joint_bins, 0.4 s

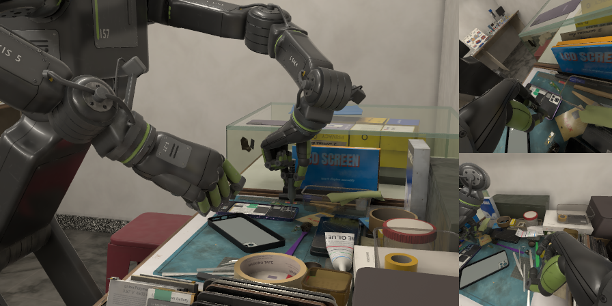R joints 104 86 -144 124 30 -6 93, 370 -243 135, 0 65 -76, 100 0 0, 16, tips 17 25 107, 17 69 108, 6 44 74, -10 40 66, -21 39 59. L joints 78 -1 -107 57 -78 107 26, 430 57 85, 1 9 -100, 82 -57 -5, 2, tips 17 -34 124, 16 -56 126, 6 -45 62, -10 -44 55, -20 -38 54. Torso joints 451. Base. Camera 609 -901 349, -29 93 -21, 95 30 -1

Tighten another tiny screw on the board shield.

128 128 128 128 128 128 128 43 128 128 128 128 128 128 128 128 128 128 128 128 128 128 128 128 128 128 128 128 128 128 0 128 128 128 128 128 128 128 128 128 128 128 128 128 128 128 128 128 128 128
